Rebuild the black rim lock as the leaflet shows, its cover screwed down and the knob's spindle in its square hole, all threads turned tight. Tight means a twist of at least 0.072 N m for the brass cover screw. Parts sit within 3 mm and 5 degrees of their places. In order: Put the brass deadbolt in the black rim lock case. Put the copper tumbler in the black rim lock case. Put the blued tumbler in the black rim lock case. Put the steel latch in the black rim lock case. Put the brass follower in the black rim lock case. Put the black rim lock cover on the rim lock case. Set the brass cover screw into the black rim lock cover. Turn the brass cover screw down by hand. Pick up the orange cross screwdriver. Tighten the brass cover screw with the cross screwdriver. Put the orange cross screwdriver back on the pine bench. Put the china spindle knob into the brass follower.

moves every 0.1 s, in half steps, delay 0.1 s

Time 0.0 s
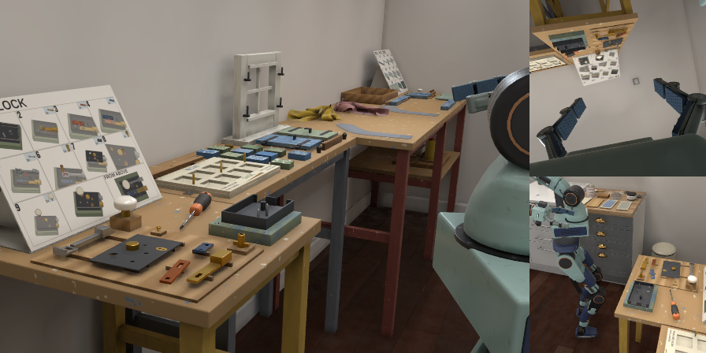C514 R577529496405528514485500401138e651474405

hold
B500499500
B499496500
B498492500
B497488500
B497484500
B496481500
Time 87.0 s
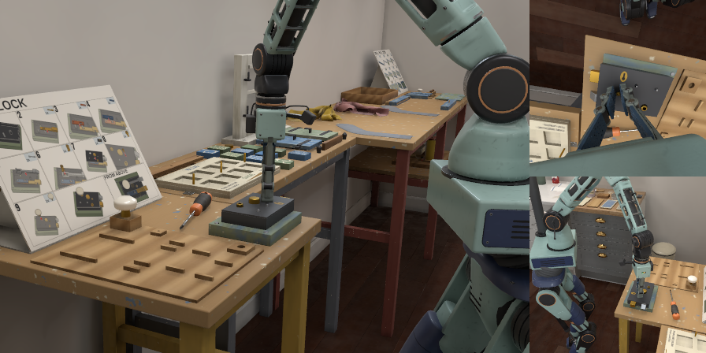C514 R505591572500600500513500401013e536457520

R497500508500380500500
R495498507500382500500
R494498506500382500500
R494500504500380500500e526496539
R495502502498396499494
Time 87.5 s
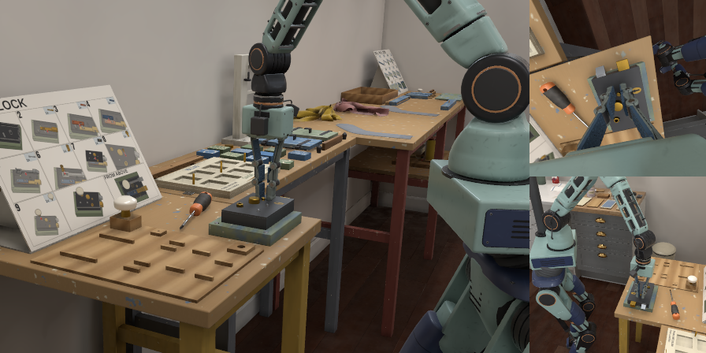C514 R503591574501600501598500479013e544455531

R497502501500472500500
R503502499500552500500
R508500496500588500500
R508500496500596500500
R506500494500596500500
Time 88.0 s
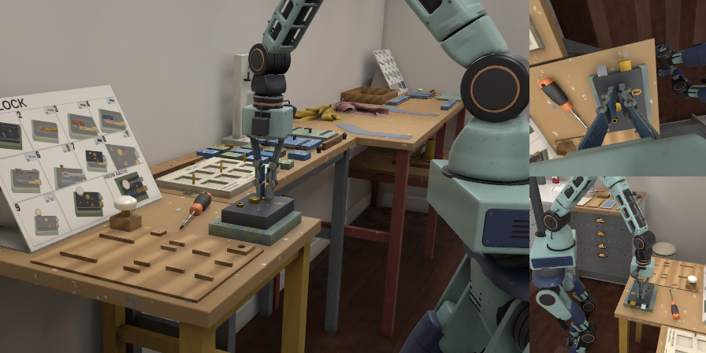C514 R504591574500600500590500456008e543456530

R505500493500596500500
R503500492500596500500
R501500492500596500500
R498500493501594498500
R498500495501580498505
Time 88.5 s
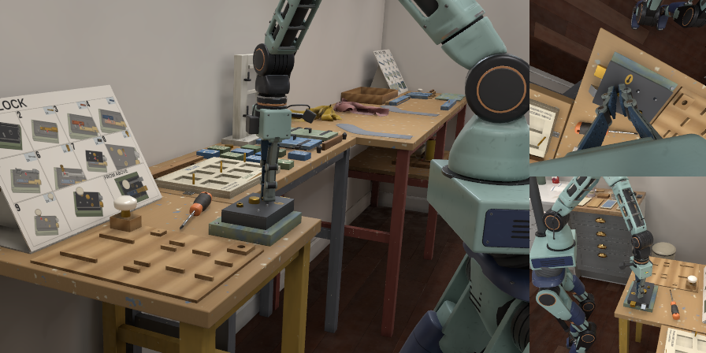C514 R505591573500600500521500402008e538457523

R498500499500506500500
R498498506500426500500
R499498510500388500500
R497500509500380500500
R495500507500380500500
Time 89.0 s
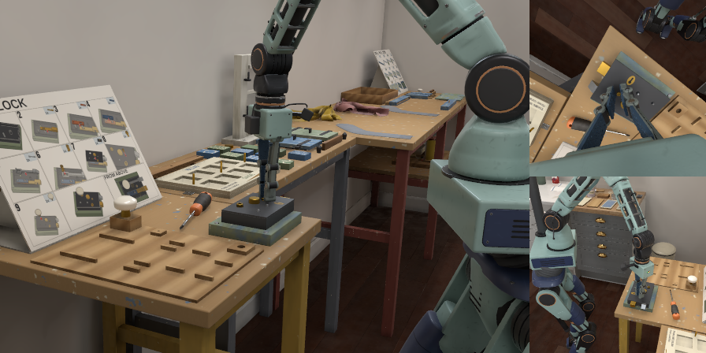C514 R505591573500600500554500416013e538457523

R494500506500380500500e528494542
R492500504498380499500
R495500502498396499494
R498500499500470500500
R504500499500552500500
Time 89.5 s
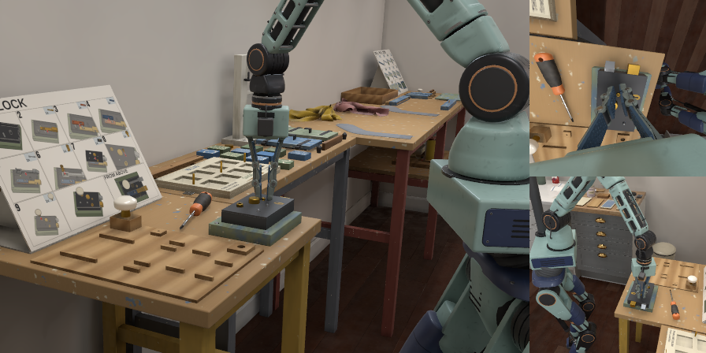C514 R503591574500600501600500500009e545456533

R507500498500588500500
R508500496500596500500
R506500496500596500500
R504500495500594500500
R502500494500596500500
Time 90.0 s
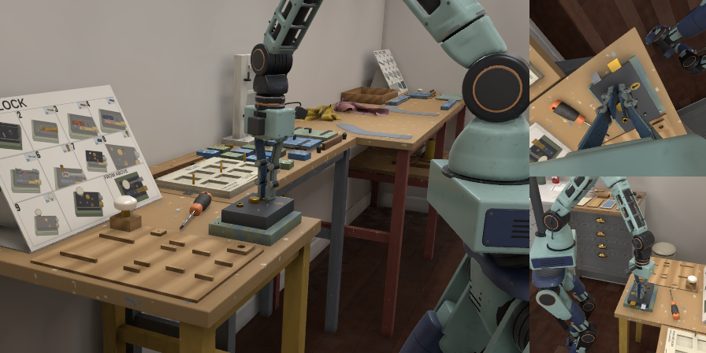C514 R505591574500600500561500421008e540456526

R500500494501594498500
R500500494501594498500
R498500493500588500505
R497498497500556500500
hold
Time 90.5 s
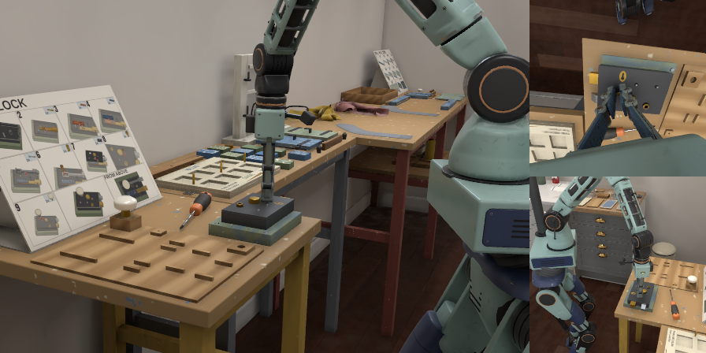C514 R505591572500600500489500401014e535458519

hold
R502500501500500500500
hold
hold
R501500503500450500500
R501500504500400500500
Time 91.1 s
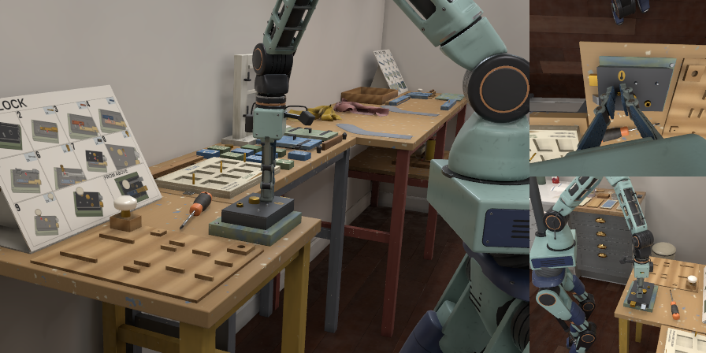C514 R505591572500600500502500400014e536458520

R499500508500382500500
R497500508500380500500
R495500507500382500500
R494500506500382500500e528494540
R492502504500380500500e528496540
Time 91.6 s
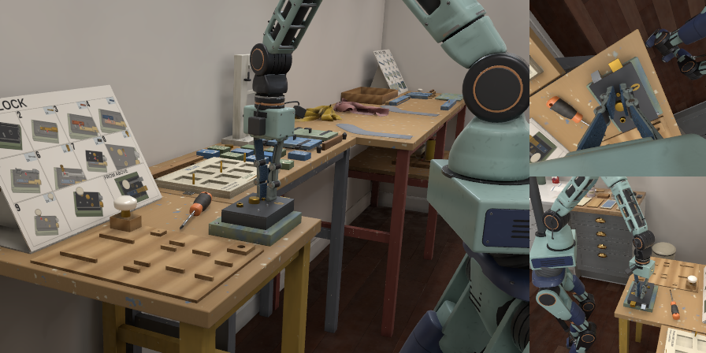C514 R504591574501600501585500447014e541456527

R495500502497396501494
R498502499498472499500
R503502499500550500500
R510500497500588500500
R510500497500596500500
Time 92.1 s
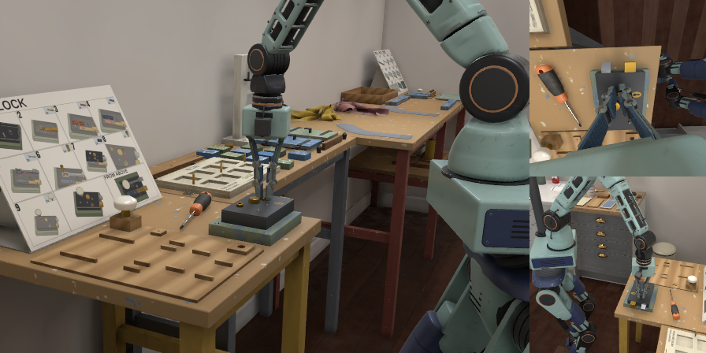C514 R503591574500600500596500473008e544456532

R508500494501598498500
R506500494501598498500
R505500493500598500500
R505500493500596500500
R503500492501594498500
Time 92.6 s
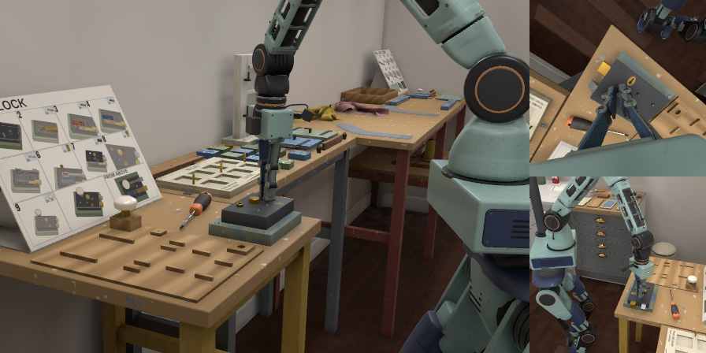C514 R505591573499600500530501404008e538457523

R500500494499580497505
R500500500500506500500
R500500506500426500500
R499500508500388500500
R497500509500380500500
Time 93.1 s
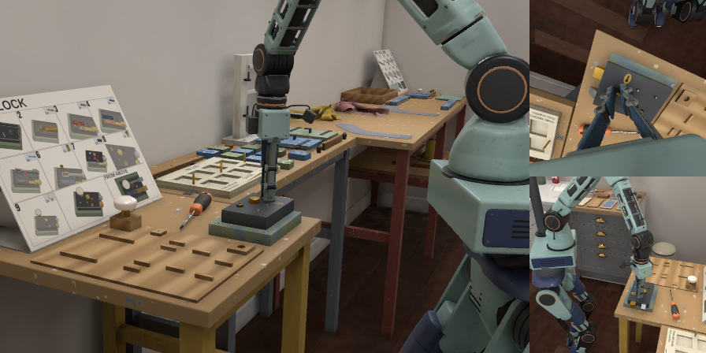C514 R505591573500600500544500410013e539457524

R494500506500380500500
R492500506500382500500
R492500504500382500500
R495500502500394500495e523498536
R500500500500470500500
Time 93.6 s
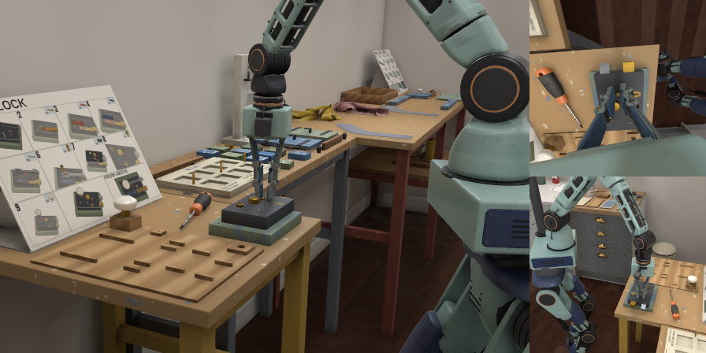C514 R503591574500600501599500488013e543456531

R504502499500550500500
R510502497498590499500
R510502497500598500497
R508500494501600498500
R506500494501598498500
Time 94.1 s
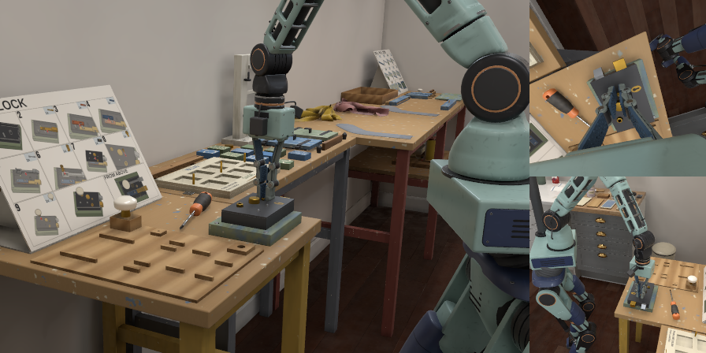C514 R504591574500600500580501441008e542456529

R505500493500596500500
R503500492500594500500
R503500492499596497500
R500500494499580497505
R500500500500506500500
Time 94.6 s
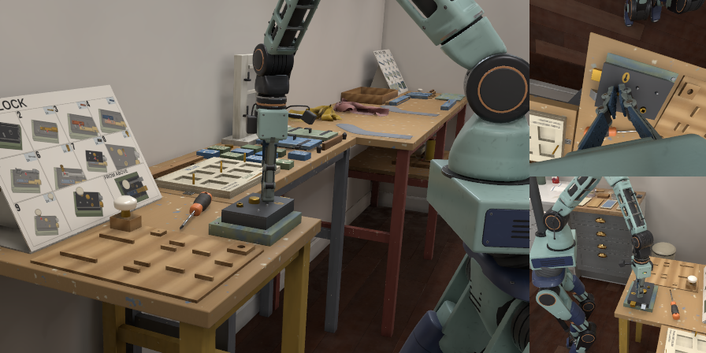C514 R505591572500600500505500400008e537457521

R500500506500426500500
R499500510500388500500
R497500508500380500500
R494500504500380500500
R492500506500380500500
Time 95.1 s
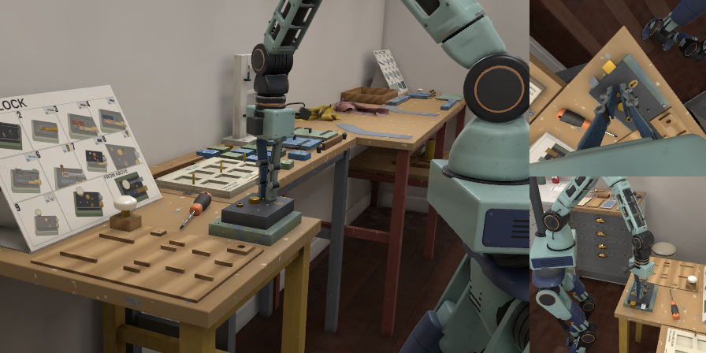C514 R505591574500600500571500430013e540456525

R492500504500380500500e526496539
R495500502500396500495
R499500502500470500500
R504502499500552500500
R510500497500590500500
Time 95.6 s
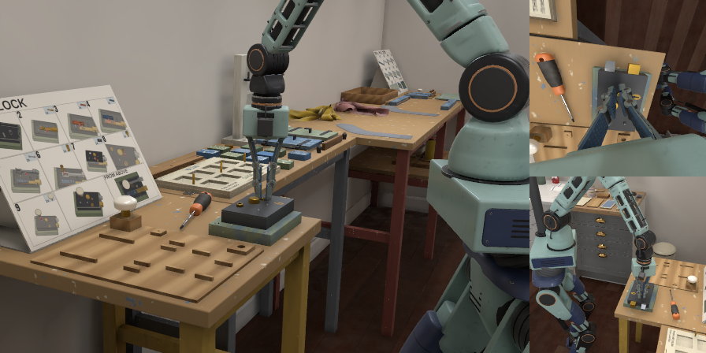C514 R503591574500600501598500482008e544455532

R508500496500598500500
R508500494500598500497
R506500494500596500500
R505500493498596499500
R503500492499596497500
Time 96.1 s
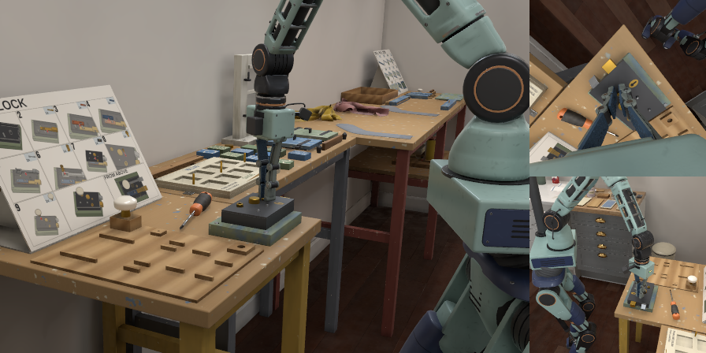C514 R505591573499600500546500411008e539456524

R501500492501594498500
R500500494501580498505
R500500500500506500500
R500500506500426500500
R499500510500388500500
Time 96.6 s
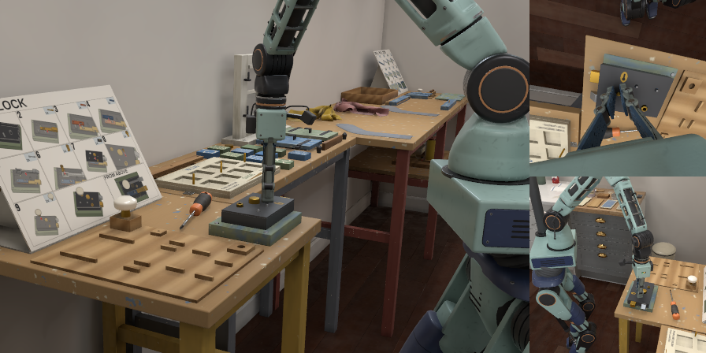C514 R505591572500600500513500401013e536458520

R497500508500380500500
R494500506500380500500
R492500506500382500500
R492500504498380499500e526496539
R495500502498396499495
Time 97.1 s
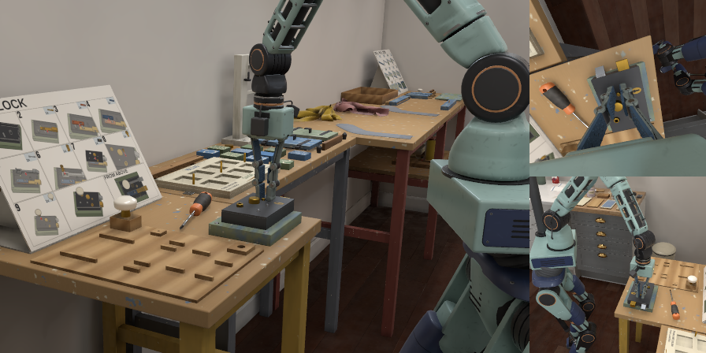C514 R503591574500600500598500478013e543456531

R499500502500470500500
R504502499500550500500
R510502497500590500500
R508502496500598500500
R506502494500598500497
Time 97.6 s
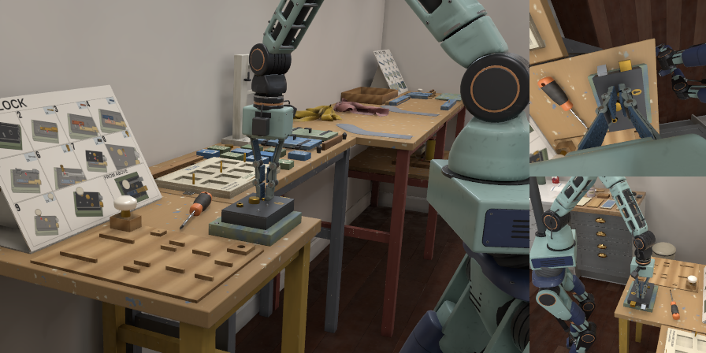C514 R504591574500600500585500448008e542456529

R506500494501596498500
R505500493501596498500
R503500492501596498500
R500500494500594500500
R500500494500588500505
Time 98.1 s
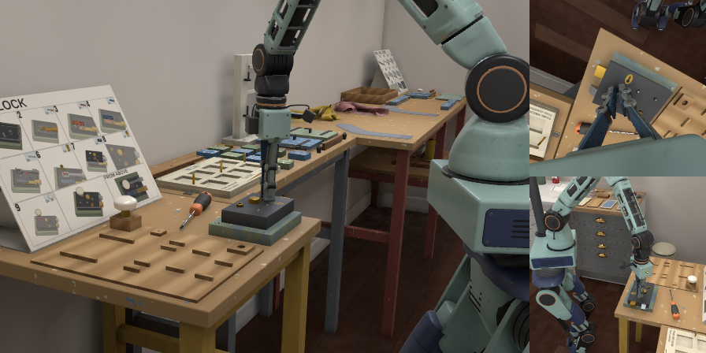C514 R505591573500600501521501402008e538457522

R499500496500556500500
hold
R499500502
R499498502
hold
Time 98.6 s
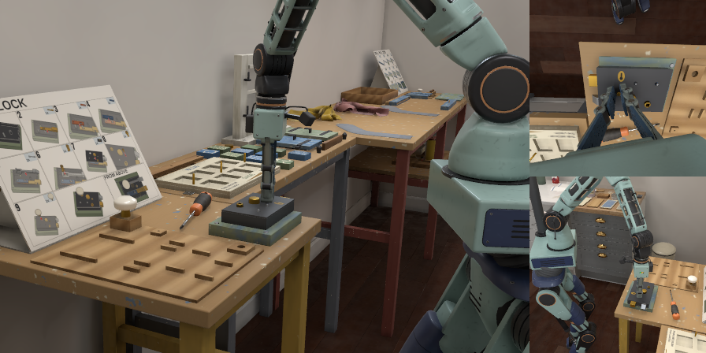C514 R505591572500600500488500401013e535458518

hold
hold
R499502504500450500500
R500502506500400500500
R499500510500382500500
R497500508500382500500e526492541
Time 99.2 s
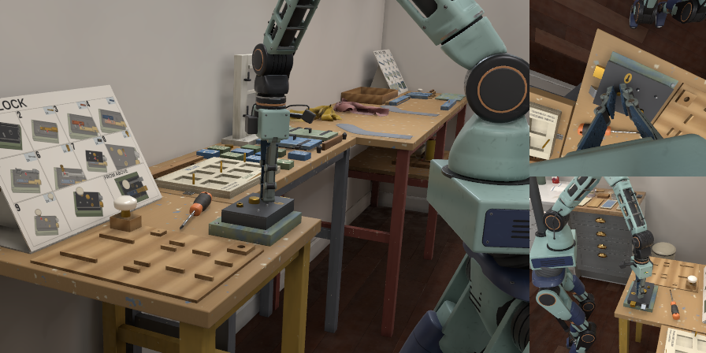C514 R505591573500600500535500406013e537457521

R494500506500382500500e528494542
R494500506500382500500
R494500504498382499500
R495502502498396499495
R497502501500470500500
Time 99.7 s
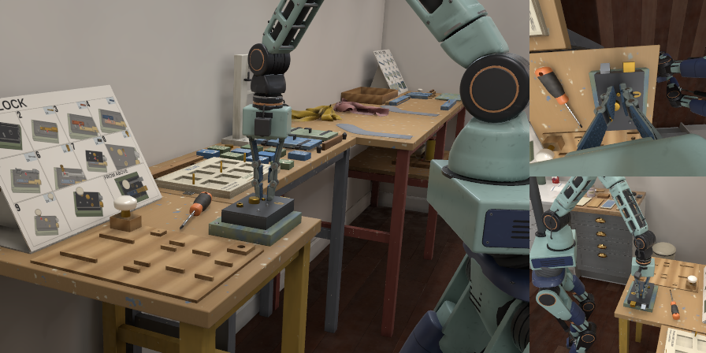C514 R503591574500600500599500489013e544456531

R503502497500550500500
R508502496500590500500
R506502494500596500500
R506502494500596500497
R505500493500594500500
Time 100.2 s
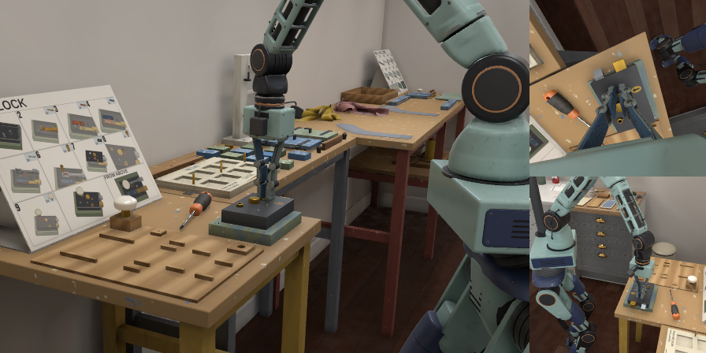C514 R504591574500600500575501434008e541456527

R503500492501596498500
R500500494499596497500
R498500493500594500500
R498500495500580500505
R496500501500506500500
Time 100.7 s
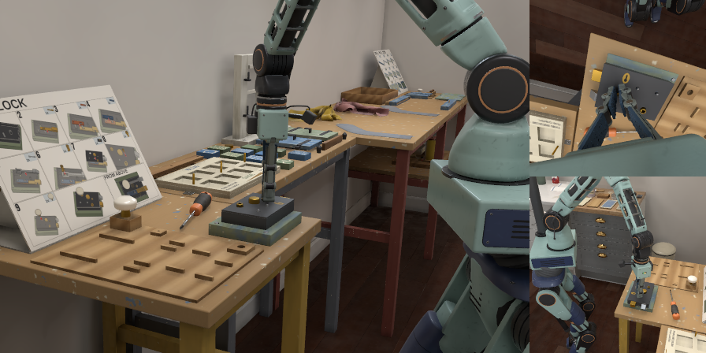C514 R505591572500600500505500400008e536458521

R495500507500426500500
R497500509500386500500
R497500508500380500500e528490542
R495500507500380500500
R494500506500382500500
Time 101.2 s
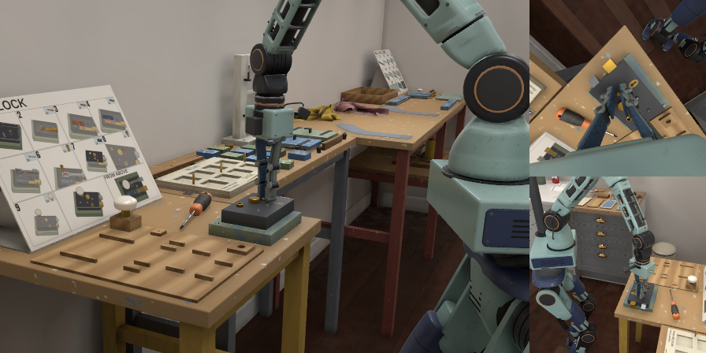C514 R504591574501600500572500430013e540456526

R494502504500382500500
R495502502500396500495
R498502499498472499500
R503502499498550499500
R508502496500590500500
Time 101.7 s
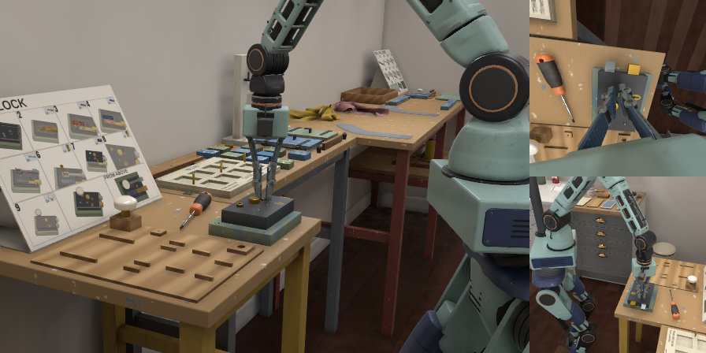C514 R503591575501600500599500490009e544456532

R508502496500598500500
R506502496500596500497
R504502495500594500500
R503502492501596498500
R500500494501596498500
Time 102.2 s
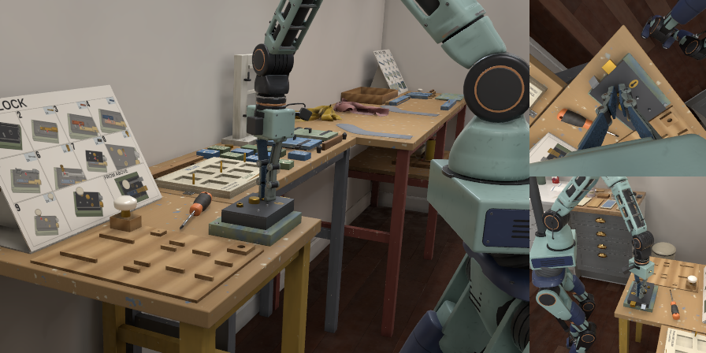C514 R505591574500600500554500416008e540456526

R498500493501596498500
R498500495500580500505
R496500501500506500500
R498500506500426500500e518492526
R499500510500386500500
